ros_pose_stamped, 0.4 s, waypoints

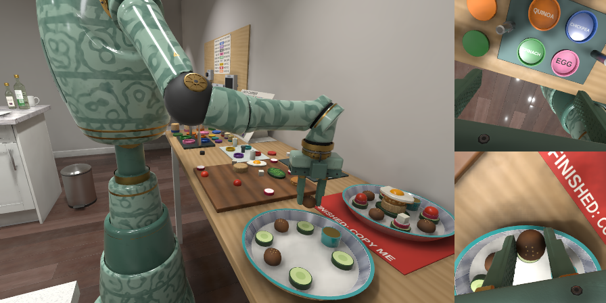R 376 -506 67, 0 0 -100, 84 -54 0, 33. L 307 353 192, 0 0 -100, 0 -100 0, 110. Base. Camera -33 -863 357, 42 85 -32, 90 -44 2
right_pose: {position: {x: 0.3760, y: -0.5062, z: 0.0672}, orientation: {x: -0.876, y: -0.482, z: -0.002, w: 0.000}}
right_gripper: {position: 0.0326}
left_pose: {position: {x: 0.3072, y: 0.3527, z: 0.1917}, orientation: {x: 1.000, y: 0.000, z: 0.001, w: 0.001}}
left_gripper: {position: 0.1100}
base: {forward: 0.0000, left: 0.0000, turn_left: 0.000}

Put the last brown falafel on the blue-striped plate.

right_pose: {position: {x: 0.3021, y: -0.6326, z: 0.0602}, orientation: {x: -0.864, y: -0.503, z: 0.002, w: 0.003}}
right_gripper: {position: 0.0297}
left_pose: {position: {x: 0.3073, y: 0.3528, z: 0.1916}, orientation: {x: 1.000, y: 0.000, z: 0.001, w: 0.000}}
base: {forward: -0.0001, left: 0.0002, turn_left: 0.000}
